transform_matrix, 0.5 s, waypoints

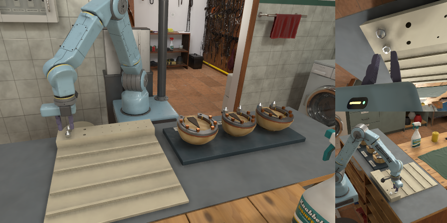R 402 -299 84, -1 0 -100, 0 100 0, 26. Base. Camera 1159 -196 486, -85 30 -44, 31 95 3
matrix: -1.000 0.002 -0.006 0.402 0.002 1.000 -0.003 -0.299 0.006 -0.003 -1.000 0.084; gripper: 0.026
base: 0.000 0.000 0.000

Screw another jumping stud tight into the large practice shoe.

matrix: -1.000 -0.006 -0.006 0.403 -0.006 1.000 -0.002 -0.298 0.006 -0.002 -1.000 0.065
